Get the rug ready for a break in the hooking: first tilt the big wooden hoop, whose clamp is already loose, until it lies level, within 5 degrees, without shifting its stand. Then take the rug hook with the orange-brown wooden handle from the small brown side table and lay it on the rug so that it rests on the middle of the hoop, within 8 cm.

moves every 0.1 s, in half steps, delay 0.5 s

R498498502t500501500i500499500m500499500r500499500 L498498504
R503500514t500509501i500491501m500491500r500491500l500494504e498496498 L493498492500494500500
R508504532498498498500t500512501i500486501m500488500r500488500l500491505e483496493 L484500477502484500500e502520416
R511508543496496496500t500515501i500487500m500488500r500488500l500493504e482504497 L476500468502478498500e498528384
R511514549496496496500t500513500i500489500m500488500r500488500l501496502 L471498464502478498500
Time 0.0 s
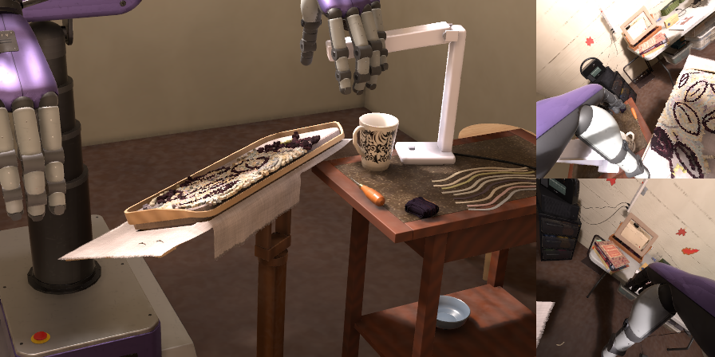C524 R414633542500600500542500409168t526482716i537682718m507683719r478684713l451681680e308632609 L532635687500600500458500591168t526519716i537317718m507317719r478316713l451319680e554628813

R516514557498494496500t500513500i500488500m500488500r500488500l501491504 L474494466502478498500
R518514559498494496500t500512500i500487500m500488500r500488500l500489504 L474494468502478500500e506482409
R516514555498494498500t500513500i500488500m500488500r500488500l500489504 L478496471502482500500e518450441
R511512549500496498500t500512500i500488500m500488500r500488500l500488502 L482496477502486500500e524438464
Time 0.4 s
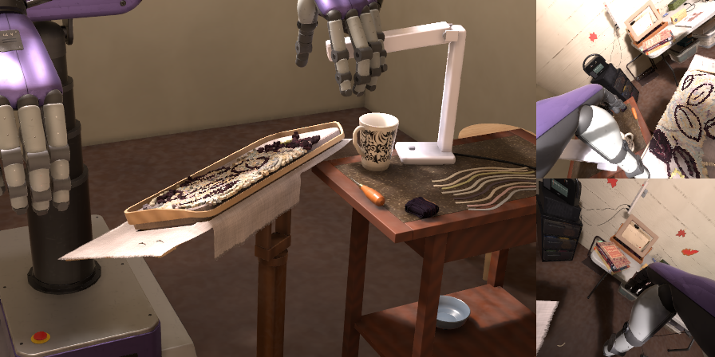C524 R415634546501600498543498410153t526492717i537670720m507673719r478673713l451674684e306632608 L530635683500600501450499587168t526519716i537317718m507317719r478316713l451319680e555629806

R513510547500496498500t500510500i500488500m500488500r500488500l499490500 L485496481500488500500e522436474
R513510547500494498500t500510500i500488500m500488500r500488500 L485498483498486502500e518436477
R513512547500494498500t500510500i500488500m500488500r500488500l500490499 L485498483498486502500e516434477
R511512547498494496500t500510500i500488500m500488500r500488500l500489500 L487498483500486502500e514436471
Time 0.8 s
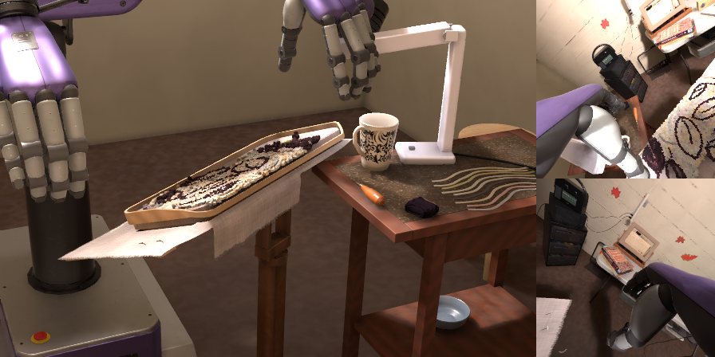C524 R419637558505600493546492411121t526509718i537654719m507658719r478658713l452659690e303638611 L524635676501600504435498576168t526519716i537317718m507317719r478316713l451319680e555629785

R513510547498494496500t500509500i500488500m500488500r500488500l500488500 L489498481498486502500e510436469
R511512547498494498500t500509500i500488500m500488500r500488500l500488500 L489500481500484502500e510438467
R513510547498496498500t500509500i500488500m500488500r500488500l500488500 L489498481500484502500e506436464
R514514553496494496500t500509500i500488500m500488500r500488500l500488500 L488500477500484502500e501436458
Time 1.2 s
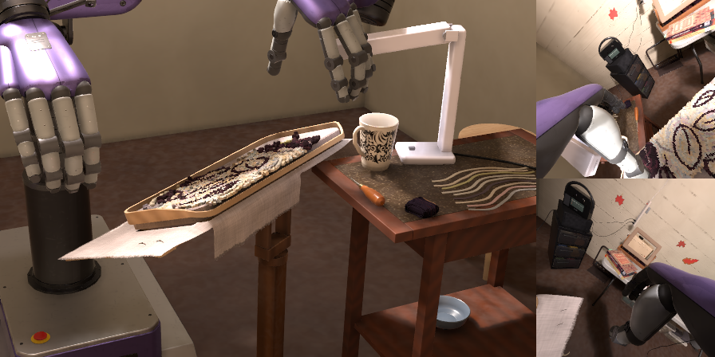C524 R422640567508599491548489413091t526523718i537639719m507642719r478642713l452645691e303643614 L521635671502600506426497567168t526519716i537317718m507317719r478316713l451319680e560614778

R516514557496492494500t500510500i500488500m500488500r500488500l500488500 L492500474500482500500e497438452
R516516559496492494500t500510500i500494500m500488500r500489500l500490500 L494502472500480500500e492440448
R519520573494492494500t500511500i500495500m500495500r500495500l500495500 L498506468500476500500e488434443
R524524591491490493500t500506500i500499500r500497500l500497500 L506510464502470500500e481436431
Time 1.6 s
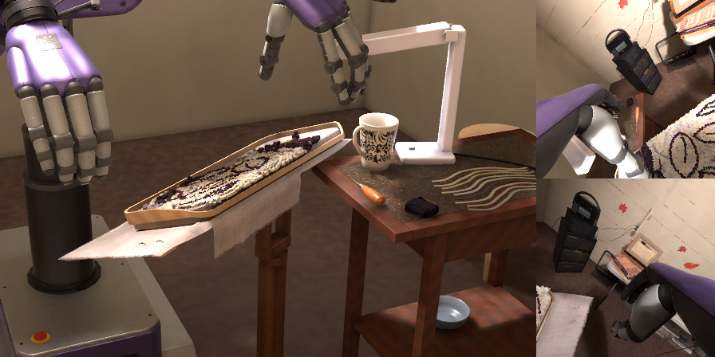C524 R425643577511599488551484415064t526534718i537623720m507626719r478626713l452629691e302648617 L519635667502600508417497556168t526519716i537317718m507317719r478316713l451319680e563599771

R527528600491488491500t501508498i500493499m500497499 L516512463504466498500e477442427
R527528598491488491500t500501500i500499500m500498500 L526516464504466498500e475454434
R529526598491488491500t500508498i500496499m500498499r500499500 L532518470502466496500e476462442
R529528600491486493500t501523494i500490497m500495498 L535520478502466496500e476470445
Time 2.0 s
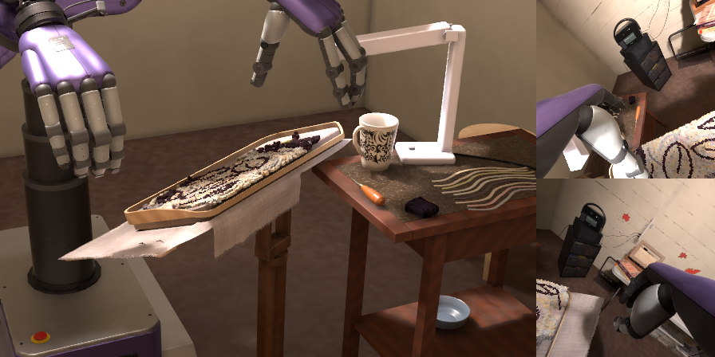C524 R429646589516597483554477419038t526547718i537611720m507611719r478612713l452615691e302654621 L518637660501600509409497542168t526519716i537317718m507317719r478316713l451319680e563584762

R529530600491486493500t500499500i500501500m499500500 L539520479500466496500e476474449
R527530598491488491500t500506499i500497499m500497500 L543520481502466496500e479482455
R527528598491488491500t499488504i500508502m500503501 L547520483502466496500e477490451
R527530600493486490500t499494502 L547526483502466496500e475492450
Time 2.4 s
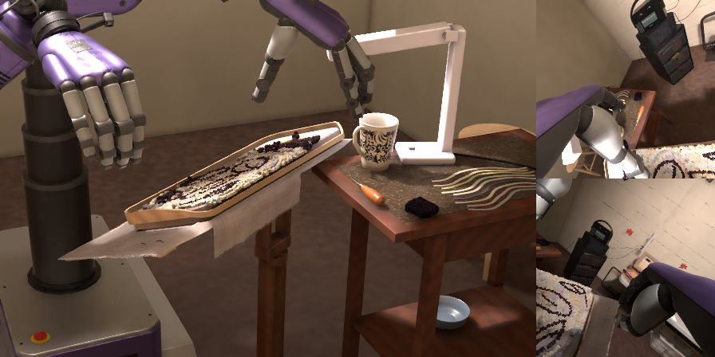C524 R435652609525594476557466425028t527553717i537606719m507609719r478610713l452613691e301663629 L522641652498599514401496516168t526519716i537317718m507317719r478316713l451319680e559570749

R529530598493486490500 L551528480502470496500e470478448
R527532598493486492500 L553528480502472496500e466472444
R527530596491486493500 L551522480500484494500e471474456
R527532596491488493500 L545520483498496494500e478482467
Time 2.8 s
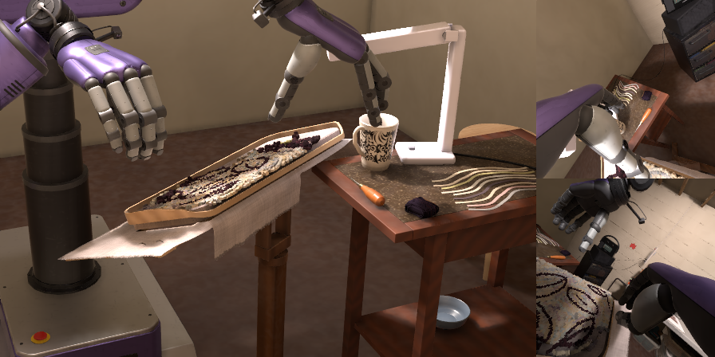C524 R442657628532590470560456433018t527561715i537603718m507607718r478609713l452613691e301671637 L530645648496599515400497491168t526519716i537317718m507317719r478316713l451319680e555563741

R529532598493488492500 L529512490496502496500e484492475
R529530598495488492500
R527530596495488492500e506518530
R529528596493488492500e510512525
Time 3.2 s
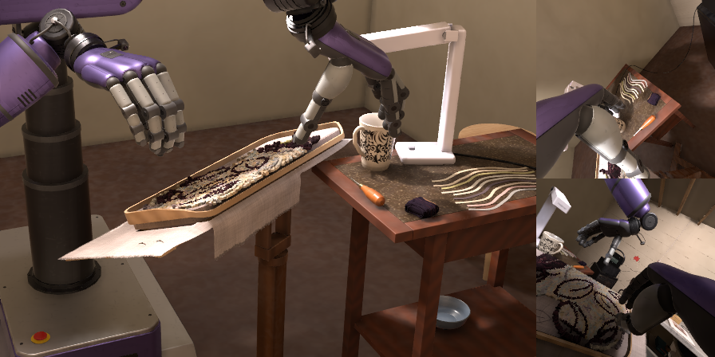C524 R449663651542584465562445443027t526556717i537608719m507609719r478609713l452613691e302678647 L543652643492598518407499463168t526519716i537317718m507317719r478316713l451319680e550557733

R526530592496490496500e516512529
R528526586498492498500e518512535 L498500502
R523524577e513520549
R521520569502496500500e513518549
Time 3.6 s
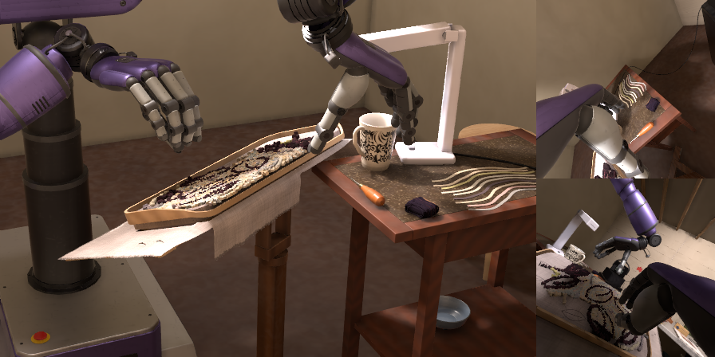C524 R456670672550578462562438452027t526556717i537608719m507609719r478609713l452613691e304684657 L548655640492598517407499463168t526519716i537317718m507317719r478316713l451319680e548553731

R518518563e514510535
R516514551e514504523
R510508531
R503502512
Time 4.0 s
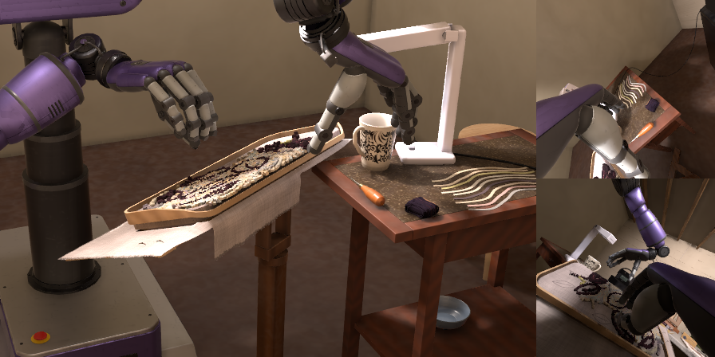C524 R463675692554574461561433458027t526556717i537608719m507609719r478609713l452613691e309688667 L548655640494598516407500463168t526519716i537317718m507317719r478316713l451319680e548553732

hold
hold
hold
hold
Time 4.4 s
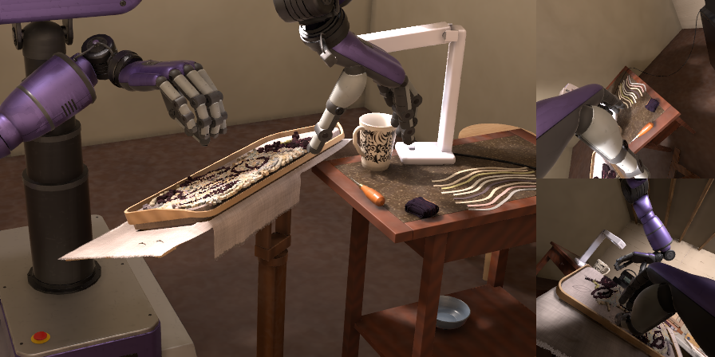C524 R467679704555574462562433458027t526556717i537608719m507609719r478609713l452613691e313692679 L548655640494598516407500463168t526519716i537317718m507317719r478316713l451319680e548553732

hold
R498498504 L498496504
hold
hold
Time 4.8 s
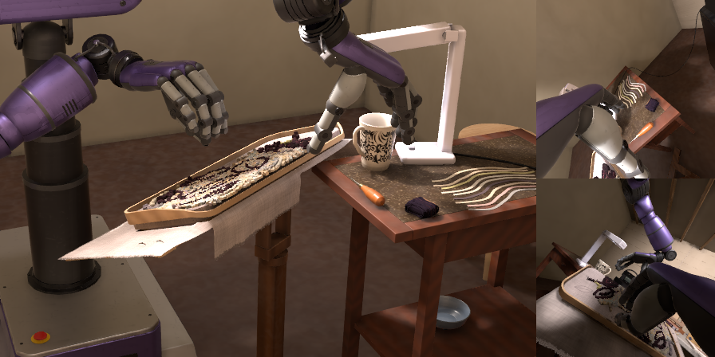C524 R467679704555575462562434458027t526556717i537608719m507609719r478609713l452613691e314692680 L548655640494598516407500463168t526519716i537317718m507317719r478316713l451319680e548553732

L498498502
hold
hold
Li498500500m500522499r500509501l500501500
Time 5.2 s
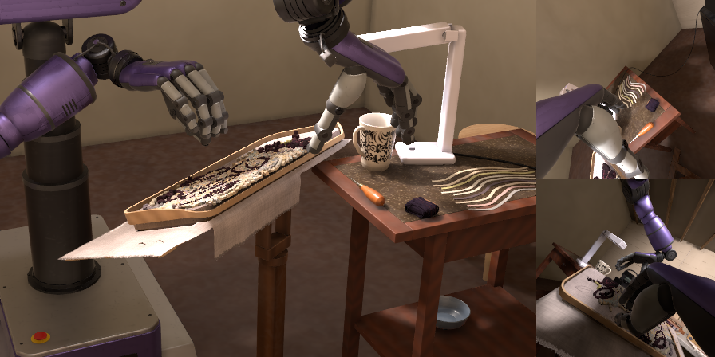C524 R467679705555575463562434458027t526556717i537608719m507609719r478609713l452613691e314692680 L548655641494598516407500463168t526519716i537317718m507317719r478316713l451319680e548553732

Li494500500m500566483r500548497l502526510
Li491500499m502596443r502602459l508579502
Li492500499m504577417r504598415l513607460
Lm503536434r508554411l510578420
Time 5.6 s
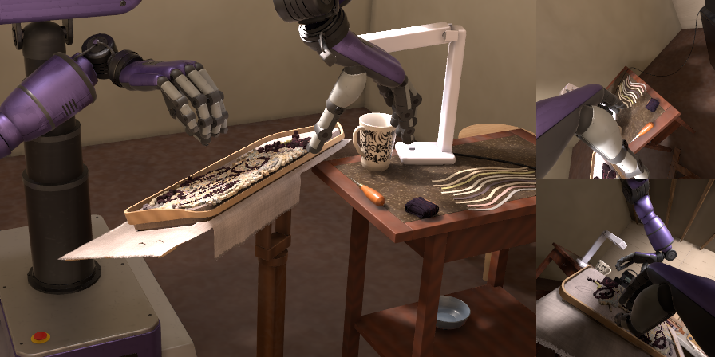C524 R467679705555575463562434458027t526556717i537608719m507609719r478609713l452613691e314692680 L548655641494598516407500463168t526519716i537317718m507317719r478316713l451319680e548553732

Lr504510449l507527428
Lm500501492r500500485l500499469
Lr499500496l502500494
Lm500500499l501500495
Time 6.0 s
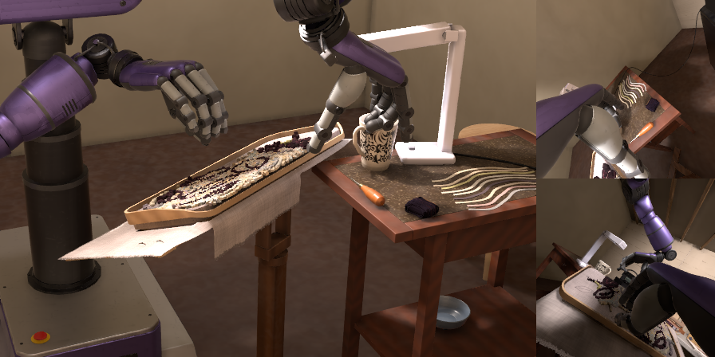C524 R467679705555575463562434458027t526556717i537608719m507609719r478609713l452613691e314692680 L548655641493598516407500463130t526519716i529318718m508406680r476402690l452380689e548553732

Ll501500497
Ll500500497
Ll500500498
hold
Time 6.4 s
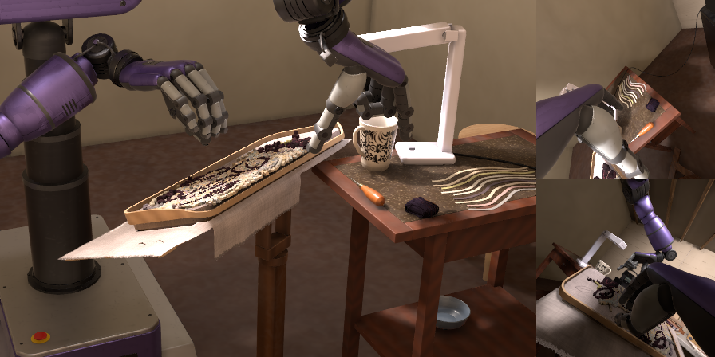C524 R467679705555575463562434458027t526556717i537608719m507609719r478609713l452613691e314692680 L548655641494598516407500463121t526519716i526318717m510424631r483430618l462432610e548553732

hold
hold
hold
hold
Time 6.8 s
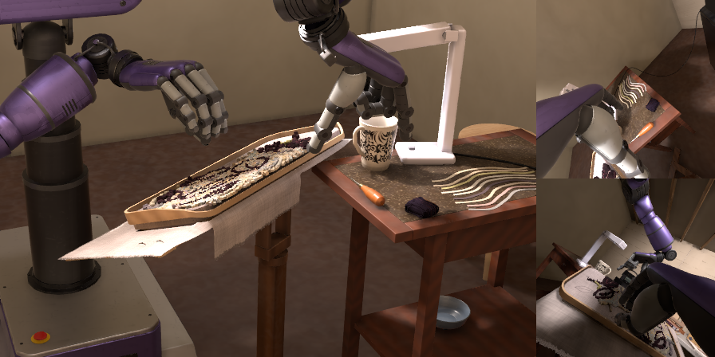C524 R467679705555575463562434458027t526556717i537608719m507609719r478609713l452613691e314692680 L548655641494598516407500463121t526519716i526318717m510424630r482430616l463432606e548553732

hold
hold
hold
hold
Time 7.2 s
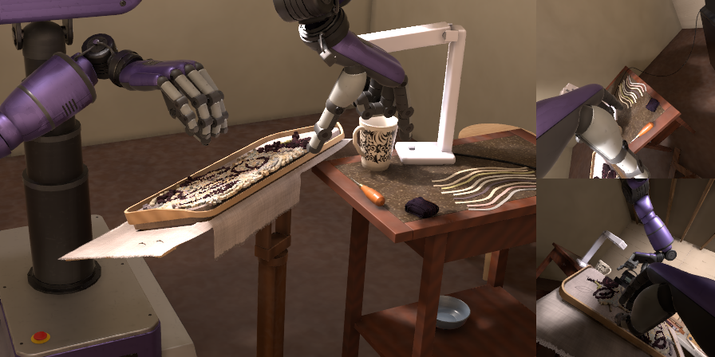C524 R467679705555575463562434458027t526556717i537608719m507609719r478609713l452613691e314692680 L548655641494598516407500463121t526519716i526318717m510424630r482430616l462432604e548553732

hold
hold
hold
hold
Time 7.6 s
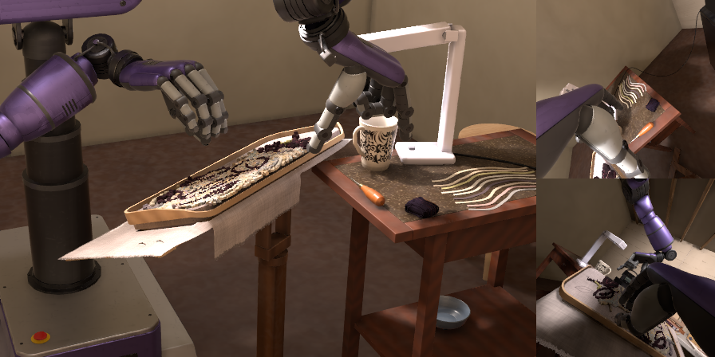C524 R467679705555575463562434458027t526556717i537608719m507609719r478609713l452613691e314692680 L548655641494598516407500463121t526519716i526318717m510424630r482430616l462432604e548553732

hold
hold
hold
hold
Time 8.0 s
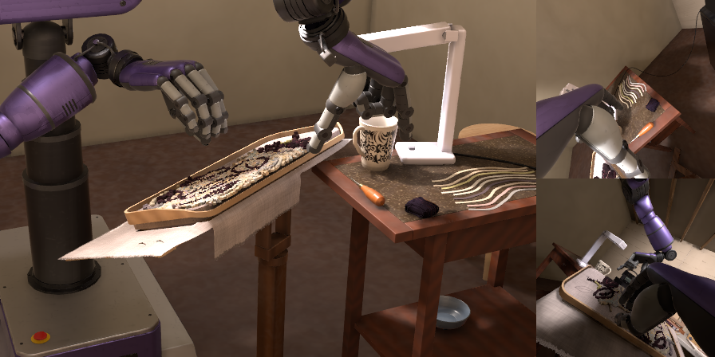C524 R467679705555575463562434458027t526556717i537608719m507609719r478609713l452613691e314692680 L548655641494598516407500463121t526519716i526318717m510424630r482430616l462432604e548553732

hold
hold
hold
hold
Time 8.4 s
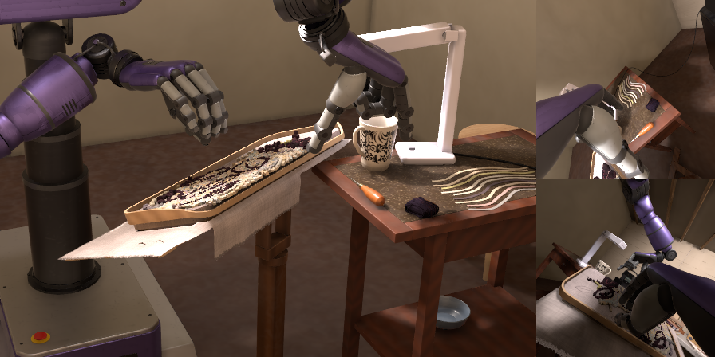C524 R467679705555575463562434458027t526556717i537608719m507609719r478609713l452613691e314692680 L548655641494598516407500463121t526519716i526318717m510424630r482430616l462432604e548553732

hold
hold
hold
hold
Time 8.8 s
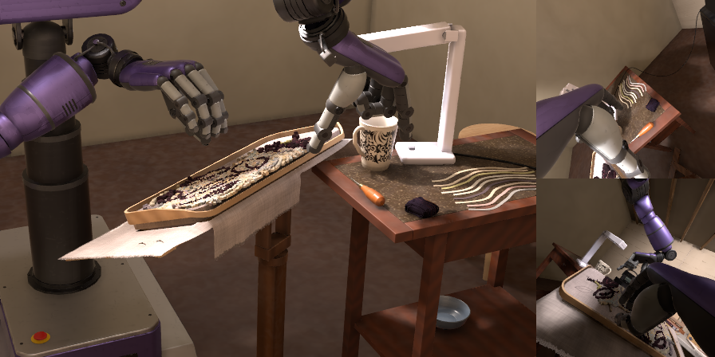C524 R467679705555575463562434458027t526556717i537608719m507609719r478609713l452613691e314692680 L548655641494598516407500463121t526519716i526318717m510424630r482430616l462432604e548553732

R504518498 Lt500495501i500512502
R510536493 Lt500488501i500519502
R513546491e489498483 Lt500487501i500517501
R513542491e491496481 Lt500487500i500512500
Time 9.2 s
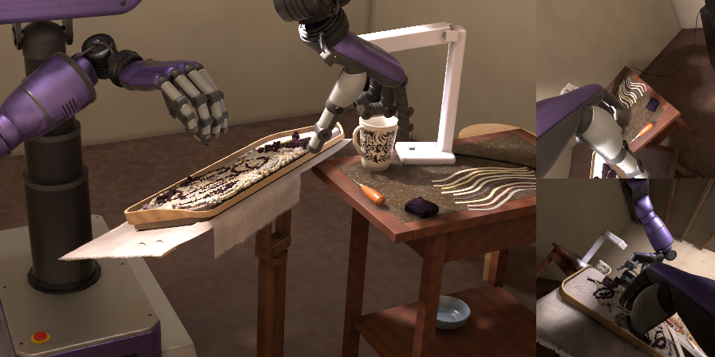C524 R467679705555575463562434458027t526556717i537608719m507609719r478609713l452613691e314692680 L548655641494598516407500463121t526519716i526318717m510424630r482430616l462432604e548553732

R511538491e491496485 Lt500487500i500512500
R508532493e491498487 Lt500487500i500513500
R506526496e495498488 Lt500487500i500513500
R506522496e497498488 Lt500488500i500512500
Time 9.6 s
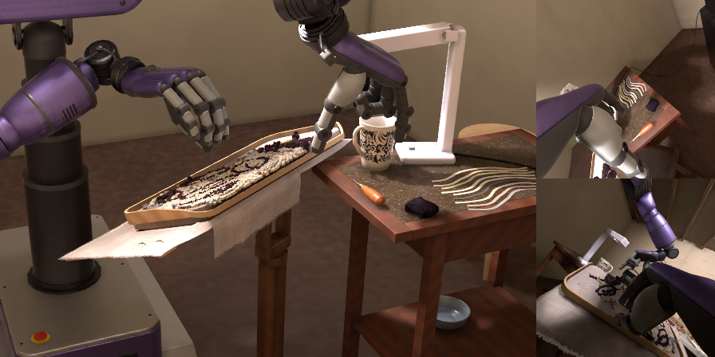C524 R469684703555575463562434458027t526556717i537608719m507609719r478609713l452613691e313692680 L548655641494598516407500463104t527510718i526334719m510424630r482430616l462432604e548553732

Re497496490 Lt500488500i500512500
R500502502 Lt500489500i500512500
Lt500489500i500512495
Lt500490500i500512488
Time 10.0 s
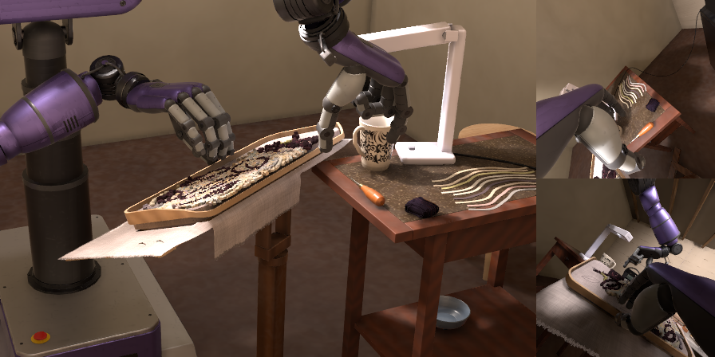C524 R471692702555575462562434458027t526556717i537608719m507609719r478609713l452613691e311692679 L548655641494598516407500463080t527493718i526350719m510424630r482430616l462432604e548553732

Lt500490500i502512481
Lt500490493i502509484
Rt500505500i500495500m500496500r500495500l500495500 Lt500490488i501503492
Lt501491483i500502498
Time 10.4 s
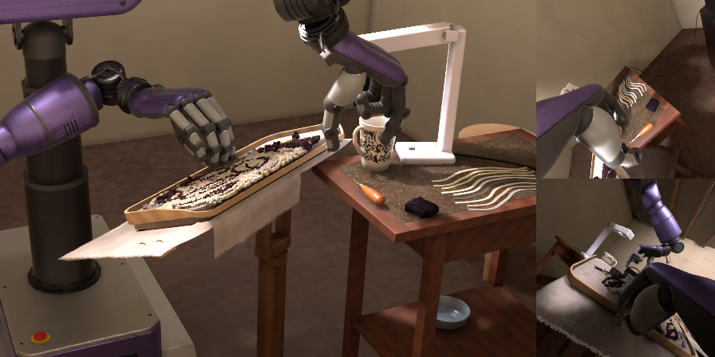C524 R472694701555575463562434458027t526556717i537608719m507609719r478609713l452613691e311692679 L548654641494598516407500463057t527478718i526366719m511424630r482430616l462432604e548553732

Ri500495500m500496500r500495500l500495500 Lt501493486
Rt500504500i500495500m500496500r500495500l500495500
Ri500495500m500496500r500495500l500495500 Lt501497495
Rt500503500i500495500m500496500r500495500l500495500
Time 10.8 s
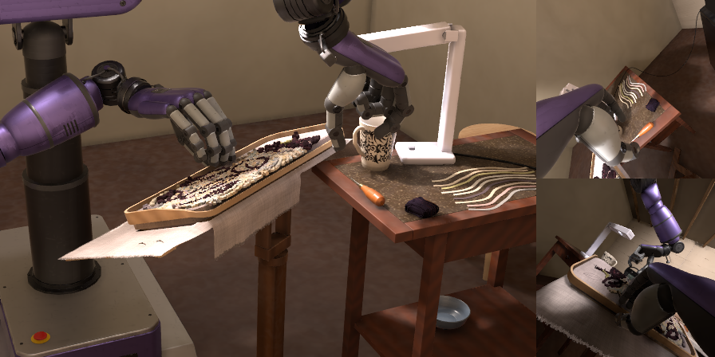C524 R472694701555575463562434458027t526556717i537608719m507609719r478609713l452613691e311692679 L548655641494598516407500463035t527464714i529381699m511424630r482430616l462432604e548553732

Rt500504500i500495500m500496500r500495500l500495500 Lt500498503i501504499m500500499r500499499
Ri500494499m500496500r500495500l500495500 Lt500492502i502511496m500500495r500499496l501499496
Rt500504500i500493499m500496500r500495500l501494500 Lt500499499i500500499m500499500r500499500l501500500
Rt500499500i500498499m500496500r500496500 Li499497501r500500501
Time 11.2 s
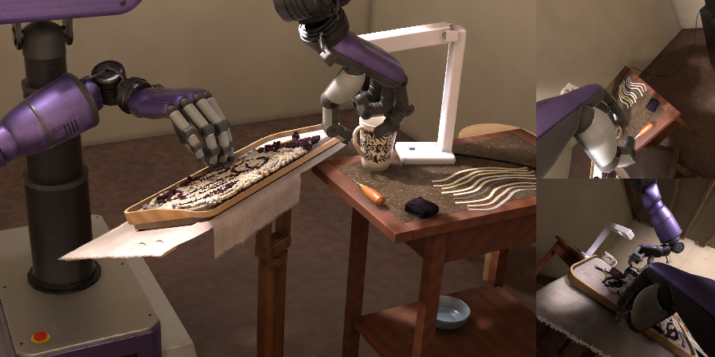C524 R472694701555575463562434458014t526562717i537601720m507603719r478602713l451605691e311692679 L548655641494598516407500463026t528456698i529382698m511424630r482430616l462432604e548553732

Rm500495500r500499500 Lt500503498
Rm500495500 Lm500500501r500500501
Rt501509498i500496499m500498499r500498499l500498500
Rt503528490i499486495m501494496r500496498
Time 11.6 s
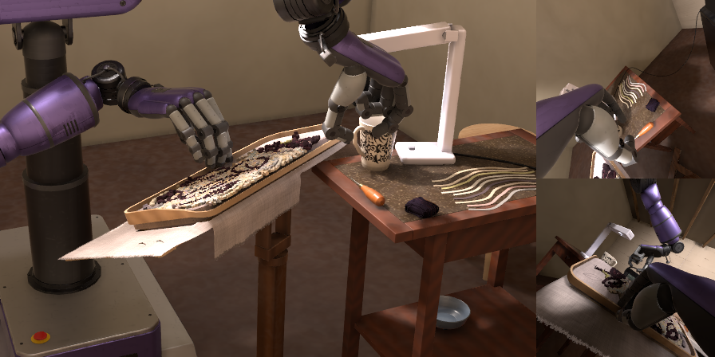C524 R472694701555575463562433458006t526565718i537596720m507598719r478596713l451599691e311692679 L548655641494598516407500463018t528451698i530389696m511424627r482429613l463431602e548553732

Rt505545481i498477490m501489493r501494497
Rt506549477i498474488m501487493r501494497
Rt506548478i498473488m501487493
hold
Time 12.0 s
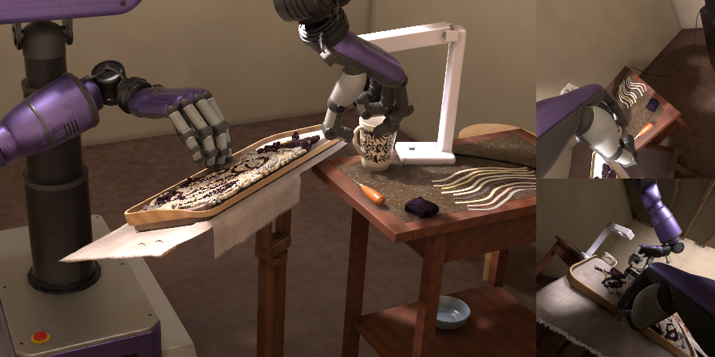C524 R472694701555575463562433458005t526564718i537595719m507595720r478594713l452595691e311692679 L548655641494598516407500463023t528453696i529383698m511424630r483430615l463432604e548553732

hold
R502490502502500502500
R502482500504502506500
R504470500507502510500
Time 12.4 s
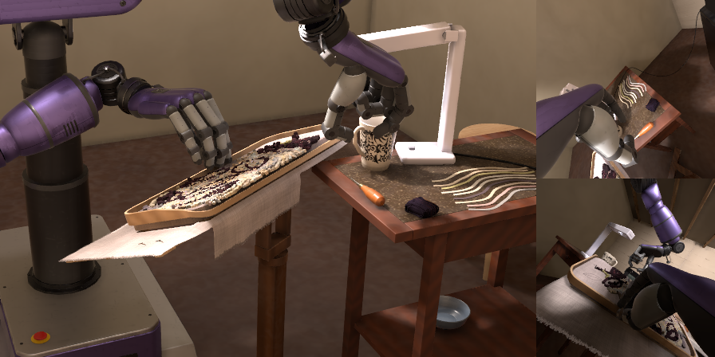C524 R472695701555575463562434458000t527568717i537594719m507594719r478592712l452594691e311692678 L548655641494598516407500463023t529453696i529383698m511424630r483430616l463432604e548553732

R504458500509500511500
R506450498509500513500i497475489m500488494e543482489
R506440498509500513500e560470470
R510438495511502515500e571458455
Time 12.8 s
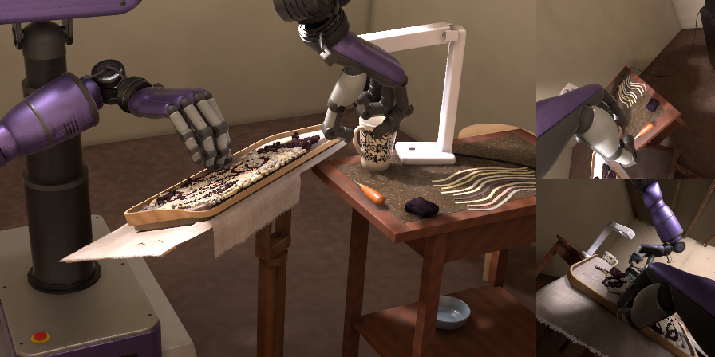C524 R472694701554576464563435458000t527568717i538593719m508594719r478591712l452594691e311692678 L548655641494598516407500463023t529453696i529383698m511424630r483430616l463432604e548553732

R512442495511502515500e575448449
R512444495511500515500e573444447
R512448495509500515500e569444449
R514450493509500513500e559448460
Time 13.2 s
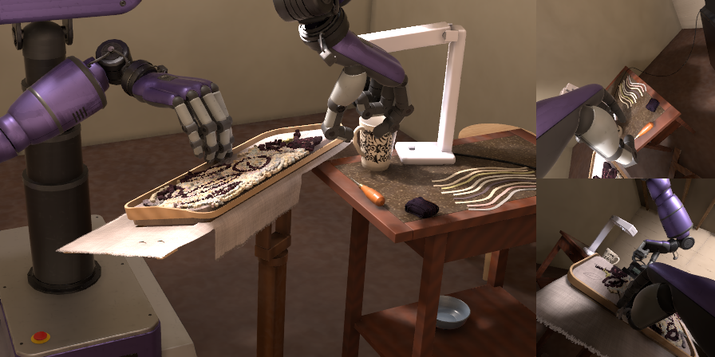C524 R472689700545584469570446453000t527568717i538593719m507594718r478590711l452594691e317691679 L548654641494598516407500463023t529453696i529383698m511424630r483430616l463432604e548553732

R514454493509500511500e548456471
R510462495507500510500e536462473
R508470497504502506500e526468474
R504478500502502502500e511482481
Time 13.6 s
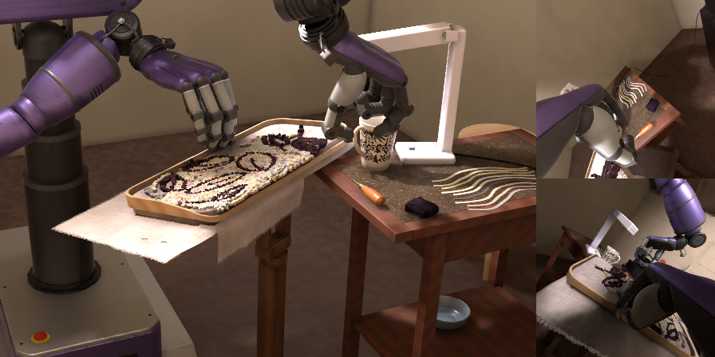C524 R474680699534591477576459449000t527568717i539593719m507594719r478590711l452594691e333681671 L548655641494598516407500464023t529453696i529383698m511424630r483430616l463432604e548553732

Re499494488
hold
hold
hold
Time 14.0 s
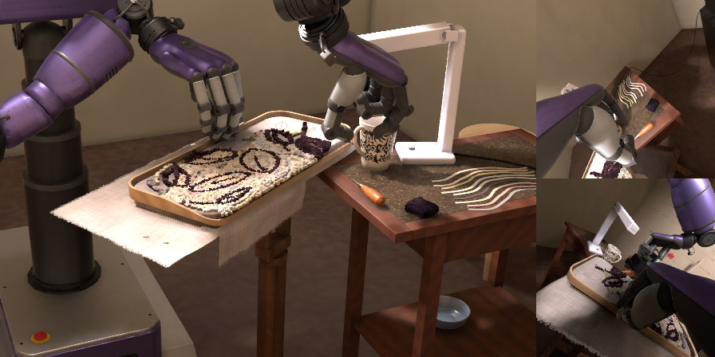C524 R476675698525595483579470447000t527568717i539593719m507594719r479590711l452594691e344672665 L548655641494598516407500463023t529453696i529383698m511424630r483430616l463432604e548553732

R500498502t502526491i498487495m500494497r500499500 L500518506e486504475
Rt501500500i500499500m500499500r500499500 L505540508e484504471
Rt500499500i500502500m500502500r500502500l500502500 L509556509e486516469
Rt500498500i500503500m500503500r500503500l500503500 L509558509500498500500
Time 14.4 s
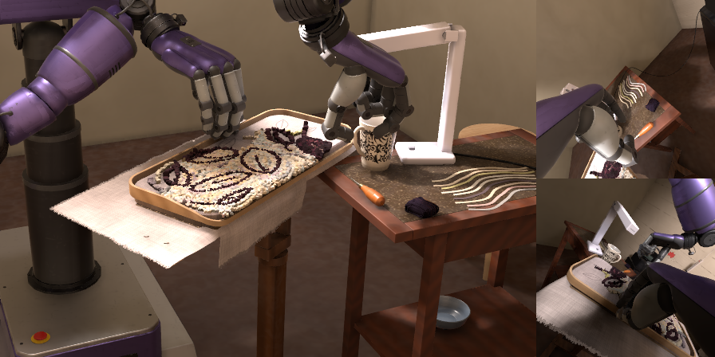C524 R476673698524596484579471446000t527568717i539593719m507594719r479590711l452594691e346669663 L548655641494598516407500463023t529453696i529383698m511424630r483430616l463432604e548553732

Rt500498499i500504500m500504500r500505500l500505500 L507554510
R498498502t500494499i500509500m500508500r500511501l500510500 L507548510
R498482502t500484499i499516500m500515500r500519501l500514500e508478471 L507540508498500498500
R496462500t500486500i499516500m500516500r500515501l498519500e521452448 L505532508
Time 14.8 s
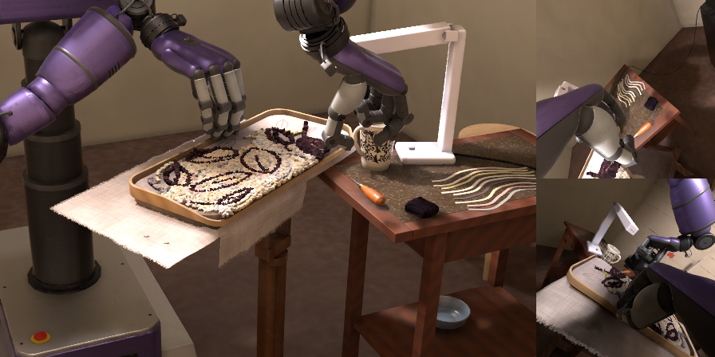C524 R476673698524596484579471446002t527566718i539594719m507594719r478590711l452594691e346669663 L549661641494598517407500463023t529453696i529383698m511424630r483430616l463432604e548552731

R489442491r500512501l500513500e525432430 L500516506
R481432479t499498501i499504500l500508500e518418415
R461440459r500504500l501503500e492406390 L498496502
R444454438e463398370
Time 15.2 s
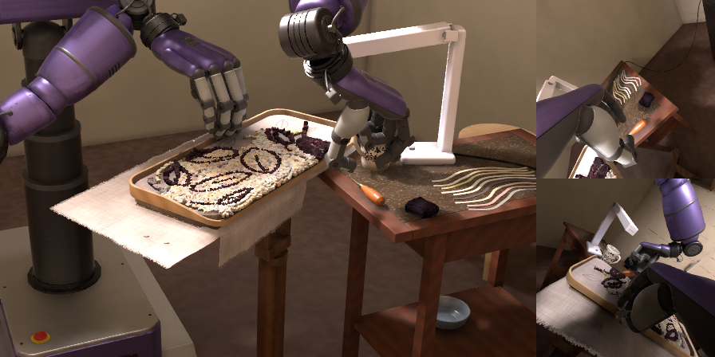C524 R477673698525596484579471446015t527560717i539601719m507601719r478600712l452602691e346669664 L551673643493598517407500462023t529453696i529383698m511424630r483430616l463432604e548557730

R435472422500500502500e436396362
R430480419e418416379
R430484419e406456410
R428484421e399482433
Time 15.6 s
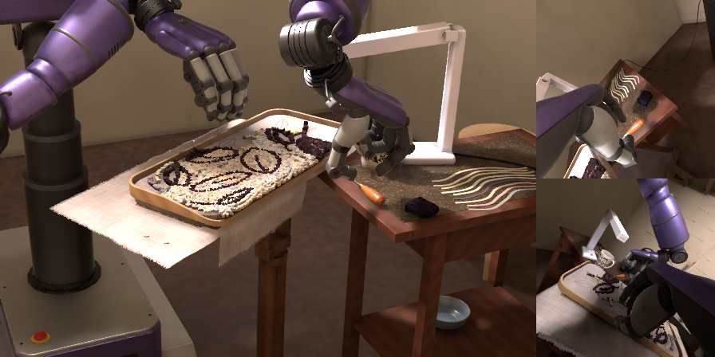C524 R474660695526595483578469446040t526548717i537614719m507615719r478615713l452618691e352656651 L551676644494598516407500463023t529453696i529383698m511424630r483430616l463432604e549560731

R428486421e394490443
R430484419e390490447
R430484421e386488452
R428486421e383486458
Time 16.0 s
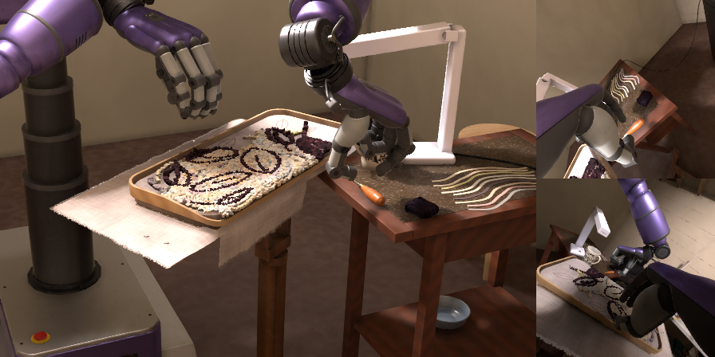C524 R459655678527595483578468447040t526549718i537615719m507615719r478616713l452619691e341635625 L551677643494598516407500463023t529453696i529383698m511424630r483430616l463432604e549560731

R430484421498502502500e379484462
R430486421e376484468
R433484424e381500484
R437484430e389504494
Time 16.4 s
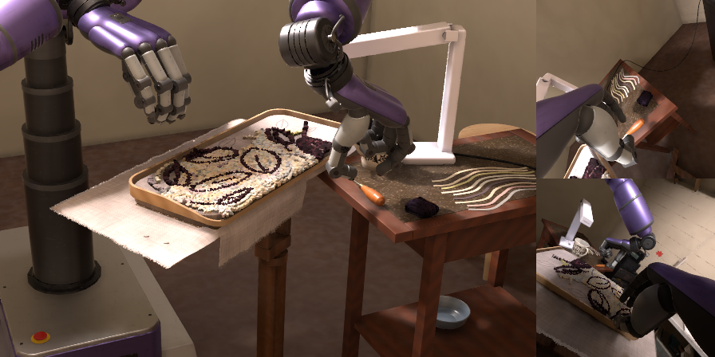C524 R444651661526595484579469447040t526549718i537615719m507615719r478616713l452619691e320632613 L551676643494598516407500463023t529453696i529383698m511424630r483430616l463432604e549560731

R444488438e399494493
R450490443
R457490451498502500500
R465492462
